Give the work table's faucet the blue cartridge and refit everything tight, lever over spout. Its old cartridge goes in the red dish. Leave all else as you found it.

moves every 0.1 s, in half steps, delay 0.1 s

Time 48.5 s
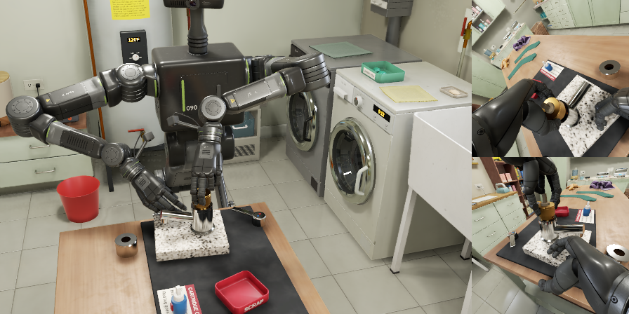C528 R457694549564574521535496406058t515511624i524583626m506583625r490540566l479539560e345642586 L476671524500600500502500600042t515482624i524425625m506425625r490458556l478458551e549606580

Re502506497 L501500498501392498500e413552469
Rm495503502 L501500498503394499500e417572471
L503502499502394501500
L503502499502398501500t502483497i499508499m500508498
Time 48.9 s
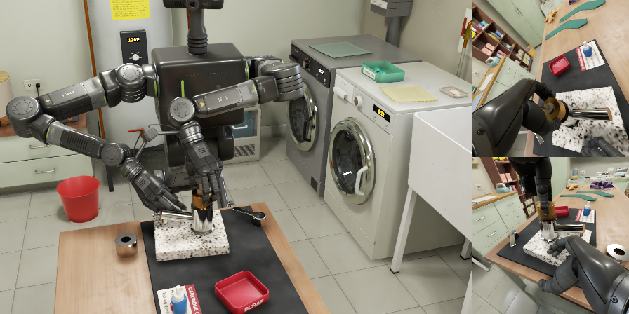C528 R457694549564574521535497406058t515511624i524583626m506585625r490540566l479539560e345642586 L476671524500600500431500573042t515482624i524426625m506425625r490458556l478458551e532613574

Rm495503503 L503500499503416499500t501495500i500502500m500502500
Rm495502503 L503502499503440499500t500501500i500499500m500499500
L503502499500468500500i500499500m500499500
L502502501500494500500t501501500i500498500m500498500
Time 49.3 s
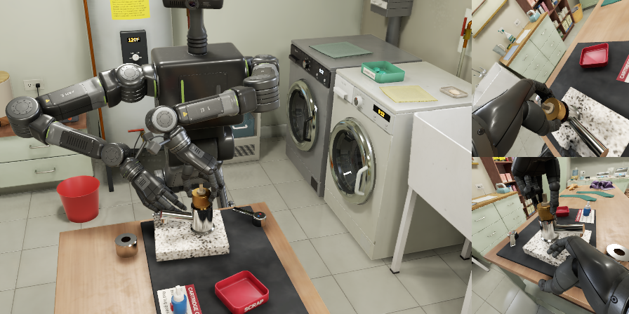C528 R457693549564574521535496406058t515511624i524583626m506584625r490540566l479539560e345642586 L476671524500600500402500518045t514484625i525424625m506424626r490458556l478458551e516620573

L502502501502522501500t501502500i500497500m500498500e516490501
L503500499502548501500t501506500i499493500m500494500r500501502l500501501
L504498498500576500500t500507500i499492500m500493500r500500504l501502503
L504500498500594500500i499495500r500501503l501502506e579476505
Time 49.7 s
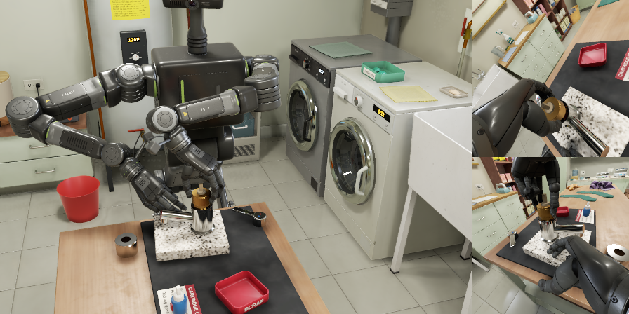C528 R457693549564574521535496406058t515511624i524583626m506583626r490540566l479539560e345642586 L476671524500600500408500539054t515488625i524419626m506419626r490458557l478459552e524617573

L503500499500604500500r500501506l500501504e593500506
L500500500501604503500l500500502
L501500498501606503500r500501505l500500502
L502498497500604500500r500500502
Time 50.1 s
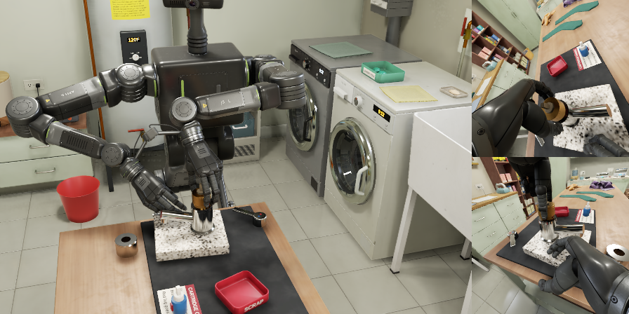C528 R457693549564574521535496406058t515511624i524583626m506584626r490540566l479539560e345642586 L476672524500600501451500587061t515492625i524415626m506415626r490459563l478460556e538617574

Rm495503501 L503498499500606500500r500500501e586512525
L503500499499604502500r500500501l501500501
L504500498501598503500
L502500497501592503500e535522515
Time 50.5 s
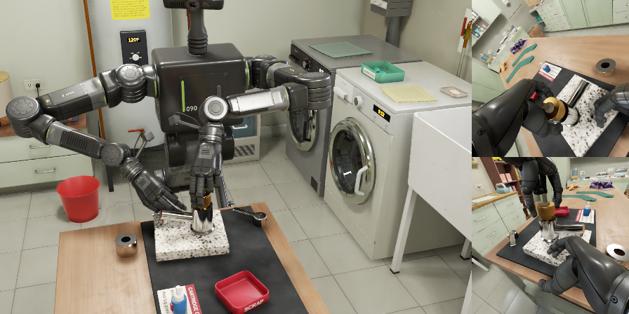C528 R457694549564574521535496406058t515511624i524583626m506584625r490540566l479539560e345642586 L476671525501600500526500597062t515492625i524415626m506415626r490460566l478460558e556620579

L502500497501588503500l500501501
L502498497499586502500
L504502498500586500500
L501500498500588500500e472534485
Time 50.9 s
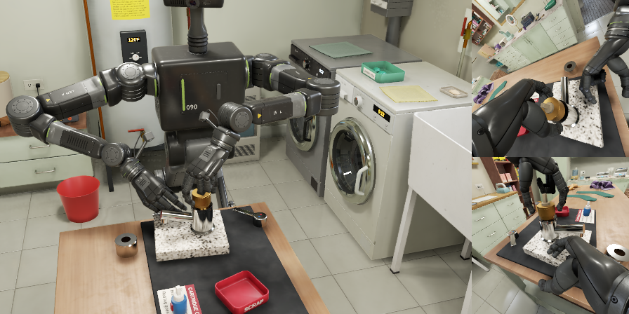C528 R457694549564574521535496406058t515511624i524583626m506584625r490540566l479539560e345642586 L477671525500600500583500555062t515492625i524415626m506415626r490460566l479461559e560628581

Rm495502503 L501500498500592500500
L501500498500598500500
L501500498500602500500
Rm496503502 L500502500499604502500e392484470
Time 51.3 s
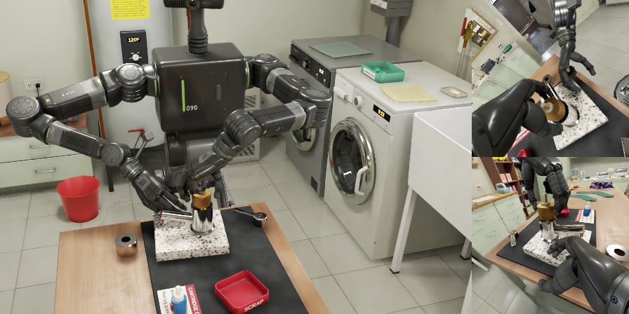C528 R457693549564574521535496406058t515511624i524583626m506583625r490540566l479539560e345642586 L477671524501600501600499500062t515492625i524415626m506415626r490460566l479461559e552633577

L502500501499600502500t500498500i500502500m500502500e380462477
L504498498498582499500t500495500i500505500m500505500
L504498498498562499500m500505500
L503498499498536499500t500496500i500505500m500505500
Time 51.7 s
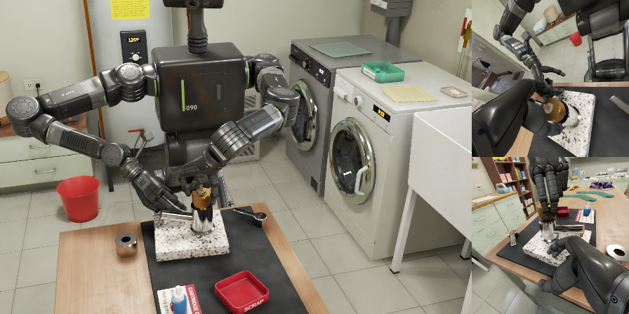C528 R457693549564574521535496406058t515511624i524583626m506583625r490540566l479539560e345642586 L476671524499600500576501435057t515490625i523418626m506418626r490460566l479461559e528628572

Lt500496500i500505500m500506500
L506500499t500496500i500505500m500506500
L506500499501498498500t500496500i500505500m500506500
L504500498501480498500t500498500i500502500m500502500
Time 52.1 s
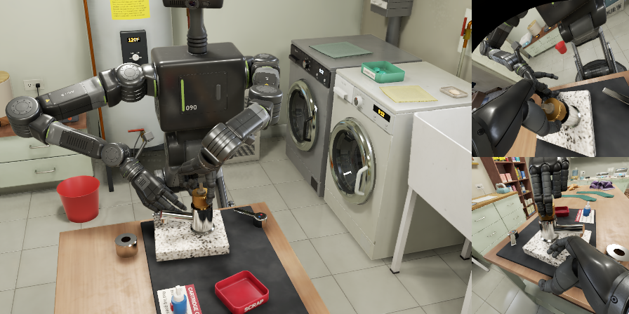C528 R457694549564574521535496406058t515511624i524583626m506584625r490540566l479539560e345642586 L476671524499600500565500424046t515485625i523424626m506425626r490460566l479461559e520627572

L504500498500458500500t501490499i500506499m500506498r500500498l500499499
L506500499500434500500t502480496i499509498m500509496r500500497l501500497e615508509
L504500498500414500500t502477495i499511498m500512496l501500497
L504498498500402500500r500500497l501500497
